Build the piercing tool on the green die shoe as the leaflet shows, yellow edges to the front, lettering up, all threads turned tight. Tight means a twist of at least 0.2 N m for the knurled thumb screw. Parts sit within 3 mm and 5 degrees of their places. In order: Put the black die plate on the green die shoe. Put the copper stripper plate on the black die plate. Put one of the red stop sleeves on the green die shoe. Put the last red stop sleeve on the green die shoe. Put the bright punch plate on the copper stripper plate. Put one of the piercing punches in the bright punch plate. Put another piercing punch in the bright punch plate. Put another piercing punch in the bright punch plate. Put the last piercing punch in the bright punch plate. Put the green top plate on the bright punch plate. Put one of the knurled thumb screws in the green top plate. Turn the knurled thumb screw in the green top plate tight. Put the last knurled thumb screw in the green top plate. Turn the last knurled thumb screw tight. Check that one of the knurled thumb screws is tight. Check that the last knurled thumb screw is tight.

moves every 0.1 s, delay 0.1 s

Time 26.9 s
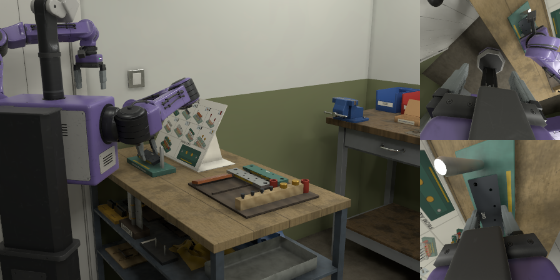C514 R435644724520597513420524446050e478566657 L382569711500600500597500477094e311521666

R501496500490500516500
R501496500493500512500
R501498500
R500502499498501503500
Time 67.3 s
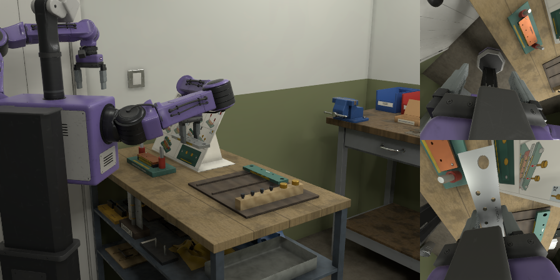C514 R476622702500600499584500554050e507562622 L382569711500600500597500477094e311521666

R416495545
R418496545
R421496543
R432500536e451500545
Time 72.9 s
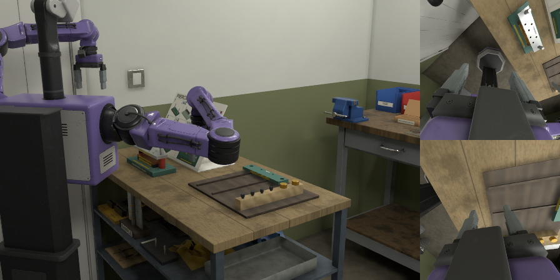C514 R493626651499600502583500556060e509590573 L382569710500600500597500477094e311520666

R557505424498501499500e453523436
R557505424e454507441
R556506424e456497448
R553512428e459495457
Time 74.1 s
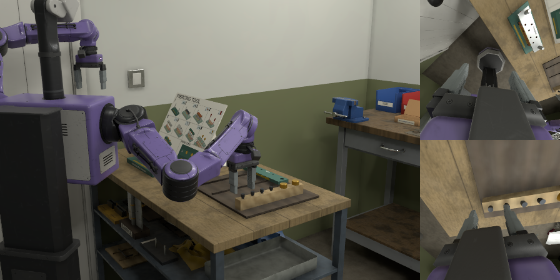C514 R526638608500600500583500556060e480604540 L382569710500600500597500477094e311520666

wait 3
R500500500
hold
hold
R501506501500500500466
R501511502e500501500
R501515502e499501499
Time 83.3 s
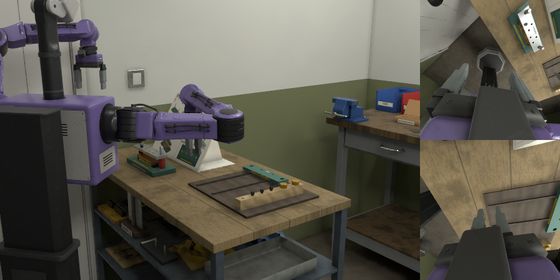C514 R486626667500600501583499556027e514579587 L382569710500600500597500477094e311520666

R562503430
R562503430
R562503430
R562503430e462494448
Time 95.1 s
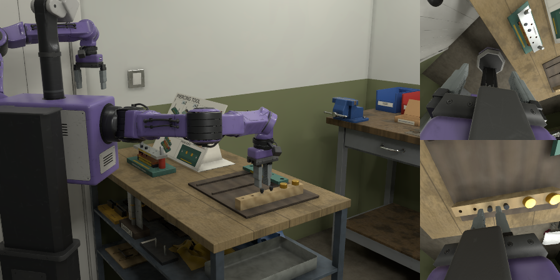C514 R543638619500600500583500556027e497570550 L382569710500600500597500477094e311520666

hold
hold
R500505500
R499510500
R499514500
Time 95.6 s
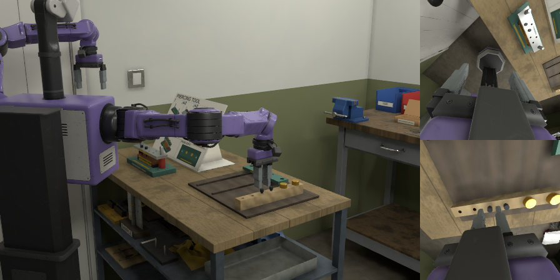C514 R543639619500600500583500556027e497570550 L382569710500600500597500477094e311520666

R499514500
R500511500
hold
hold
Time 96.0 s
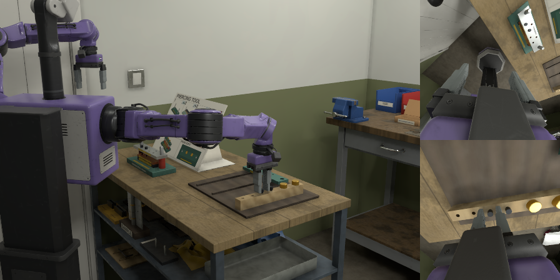C514 R543643619500600500583500556027e497571550 L382569710500600500597500477094e311520666

hold
hold
R500500500500500500474
hold
hold
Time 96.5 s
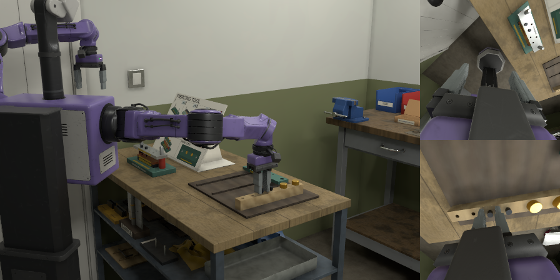C514 R543644619500600500583500556012e497571550 L382569710500600500597500477094e311520666

hold
R500498500
R500487500
R500473500
R498452501
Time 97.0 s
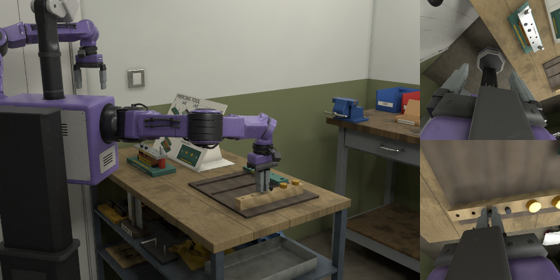C514 R543642619500600500583500556012e497571550 L382569710500600500597500477094e311520666

R495435504
R484428514
R471432527
R456450541
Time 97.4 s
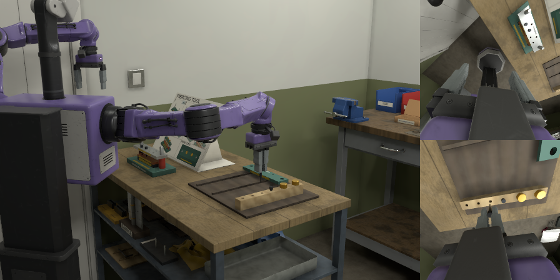C514 R541626620500600501583499555012e496567549 L382569710500600500597500477094e311520666

R445469552
R438485559
R434494561
R433499562
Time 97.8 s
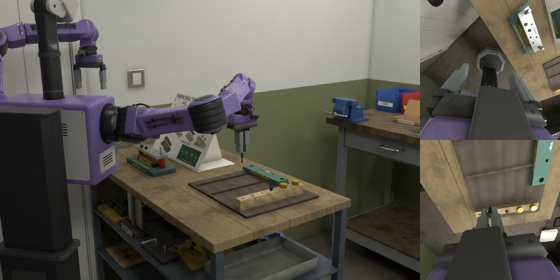C514 R524612636501600500583500556012e499563555 L382569710500600500597500477094e311520666

R432501562e533528555
R432501562e533539565
R432500563e530544577
R433499563e522539585
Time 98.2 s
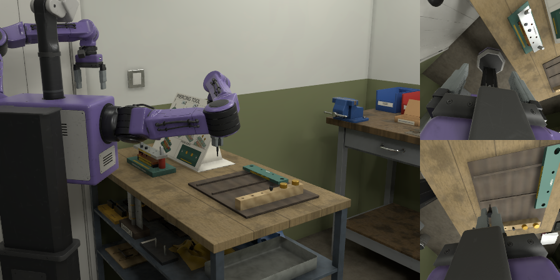C514 R503613655500600500583500556012e509569570 L382569710500600500597500477094e311520666

R432499563e512531590 Le500500500
R432499563
R432499563
R432499563
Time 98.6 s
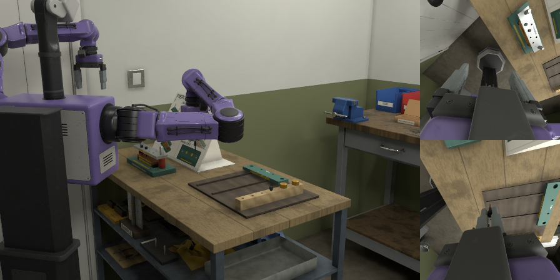C514 R483613675500600499583501556012e514581597 L382569710500600500597500477094e311520666

R432499563e475506588
R432500562e467504584
R433500562e460501579
R433501562e453500574
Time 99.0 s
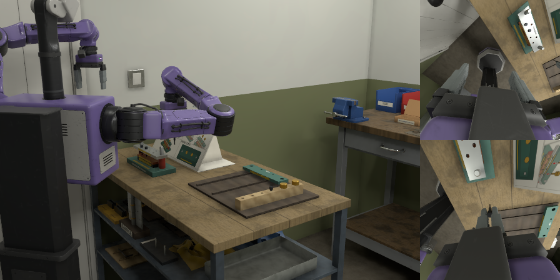C514 R462612695500600499583500556012e508583626 L382569710500600500597500477094e311520666

R434502561e448501567
R440512555e449509555
R450524546
R466534531
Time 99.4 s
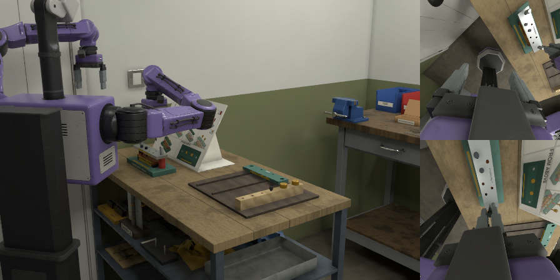C514 R442614713501600499583500556012e492583648 L382569710500600500597500477094e311520666

R482536517
R493527507
R499516502
hold
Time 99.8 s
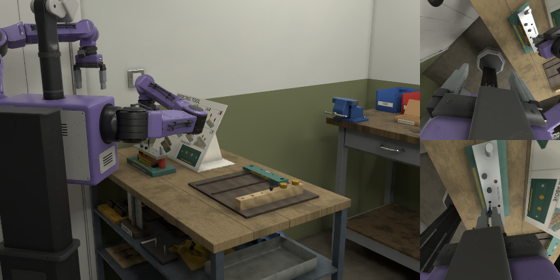C514 R435623719500600500583500556012e484589654 L382569710500600500597500477094e311521666

hold
hold
hold
hold
hold
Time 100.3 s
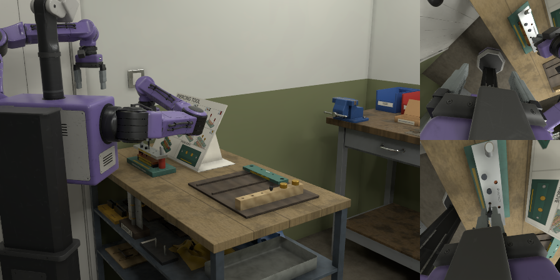C514 R435624719500600500583500556012e484590654 L382569710500600500597500477094e311521666

R500506500e499508499
R500512500
R500517500
R500518500
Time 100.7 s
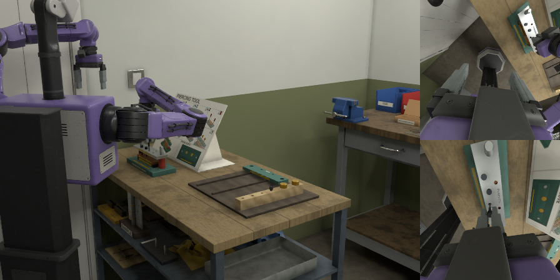C514 R435626719500600500583500556012e484591654 L382569710500600500597500477094e311521666

R500519500
R500519499
R500519499
R500518500e499514496
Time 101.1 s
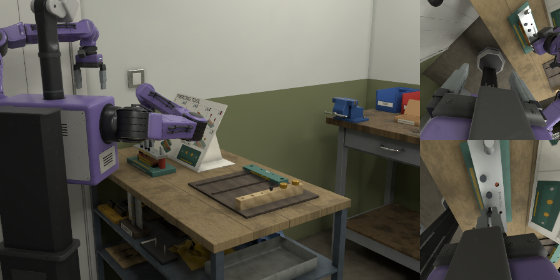C514 R435632719500600500583500556012e484595653 L382569710500600500597500477094e311521666

R500513500
hold
hold
hold
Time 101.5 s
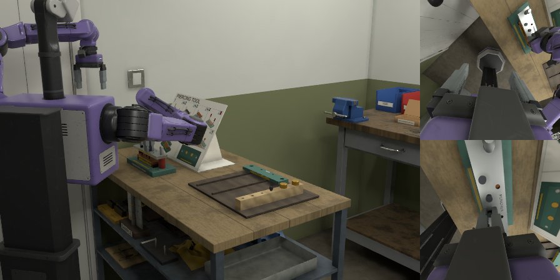C514 R435636719500600500583500556012e483598652 L382569710500600500597500477094e311520666

hold
R500501500500500501515
hold
hold
hold
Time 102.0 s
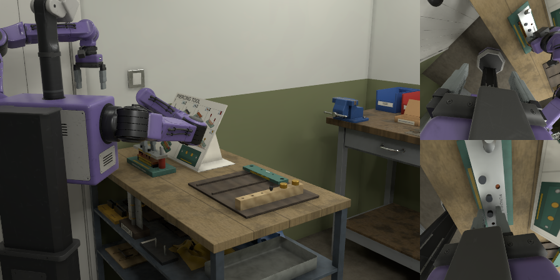C514 R435636719500600500583500556027e483598652 L382569710500600500597500477094e311520666

R500494500
R500482500
R506469495
R517461486e518477492
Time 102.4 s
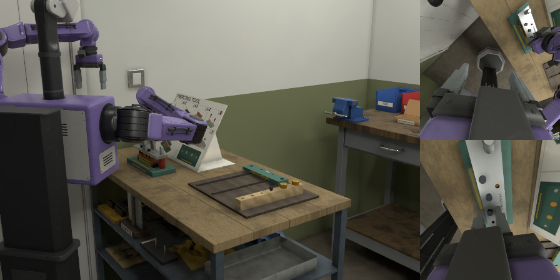C514 R435634719499600500583500556027e484597652 L382569711500600500597500477094e311520666

R532465473e531481478
R549478459e544490459
R562491449e550497444
R569499443e551499432
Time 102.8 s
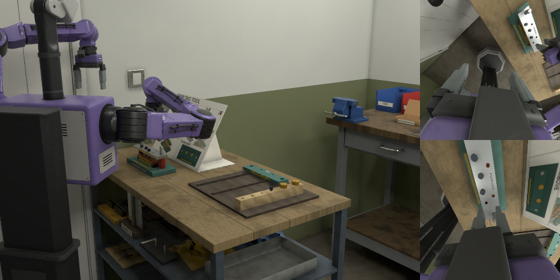C514 R443624713499600501583500556027e492591647 L382569710500600500597500477094e311521666

R571502440e546497426
R571503439499500499500e540495420
R571503439e533488416
R572504439e526477412
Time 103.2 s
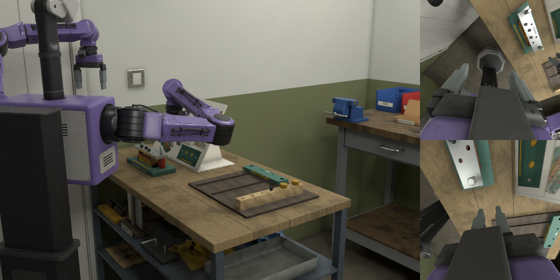C514 R467624693499600501583500556027e507591625 L382569710500600500597500477094e311521666

R572504439e517470412
R572504439
R572503439
R572503439
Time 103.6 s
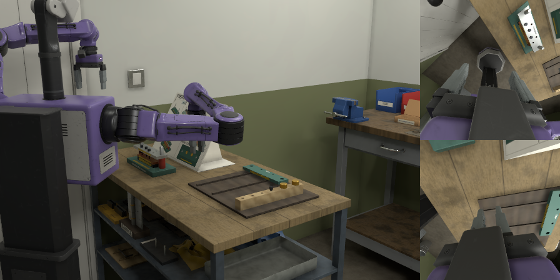C514 R490626675499600501583500556027e514583598 L382569710500600500597500477094e311521666

R572503440e484466428
R572503440
R572503440
R572503440
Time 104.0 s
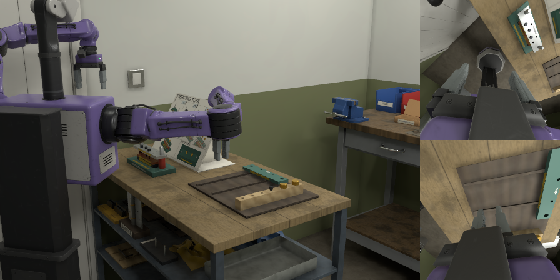C514 R512627656499600501583500556027e510573574 L382569710500600500597500477094e311521666

R572502440
R571503440
R568507442
R563516446
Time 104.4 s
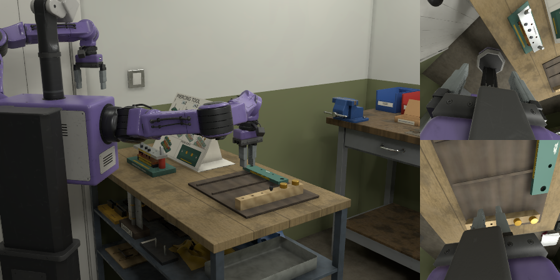C514 R532628640499600501583500556027e504568561 L382569710500600500597500477094e311521666

R551524456
R534531471499500499500
R519528484
R508520494
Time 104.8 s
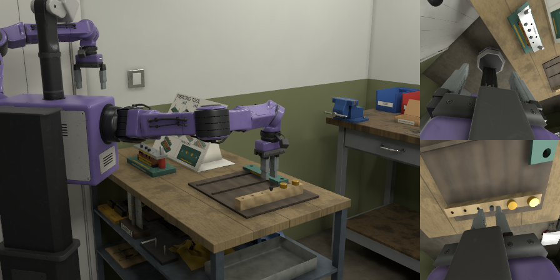C514 R549634625499600501583500556027e502569557 L382569710500600500597500477094e311521666

hold
hold
hold
hold
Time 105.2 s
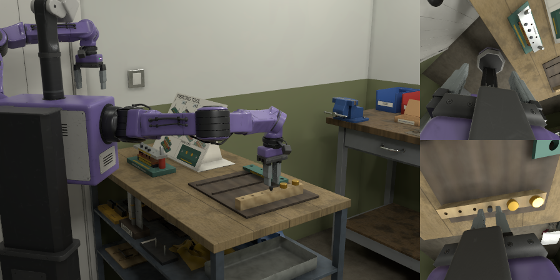C514 R551639624500600500583500556027e502570557 L382569710500600500597500477094e311521666

R499505501
R499509501
R499513501
R499513500
R500510500
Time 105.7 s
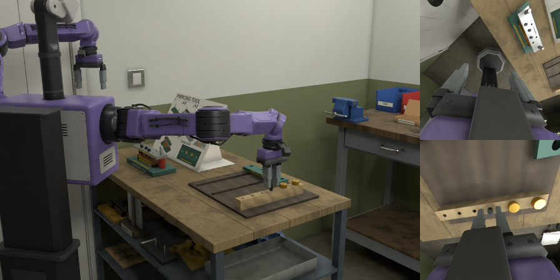C514 R551641624500600500583500556027e502571557 L382569710500600500597500477094e311521666

hold
R500502500
hold
hold
